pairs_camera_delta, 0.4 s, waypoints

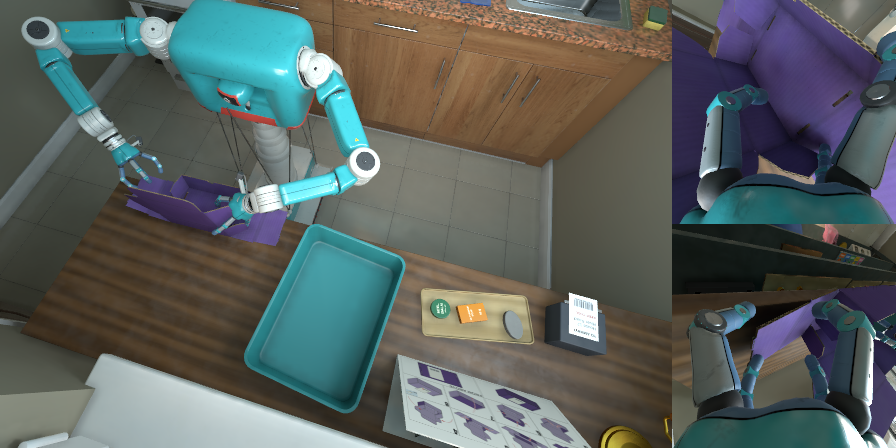R -639 -155 1103, 45 74 50, 53 23 -82, 81, tips 0 -47 123, 46 0 123, 0 47 123, -47 0 123. L -343 -41 1026, -75 13 65, 30 -81 50, 126, tips 0 95 106, 31 0 123, 0 -82 118, -79 0 121. Base. Camera 991, 1 -41 -91

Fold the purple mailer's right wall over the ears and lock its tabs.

R: position x=+8 y=+7 z=-1 rotation rx=+0.1 ry=+0.0 rz=+0.2 grip=+1 thumb thumb_x=+0 thumb_y=+0 thumb_z=+0 index index_x=+0 index_y=+0 index_z=+0 middle middle_x=+0 middle_y=+0 middle_z=+0 ring ring_x=+0 ring_y=+0 ring_z=+0 | L: position x=+0 y=+4 z=+8 rotation rx=+0.4 ry=-0.8 rz=+0.7 thumb thumb_x=+0 thumb_y=-1 thumb_z=+0 index index_x=+0 index_y=+0 index_z=+0 middle middle_x=+0 middle_y=+0 middle_z=+0 ring ring_x=-7 ring_y=+0 ring_z=-6 | base forward=+0 left=+0 turn_left=+0.0
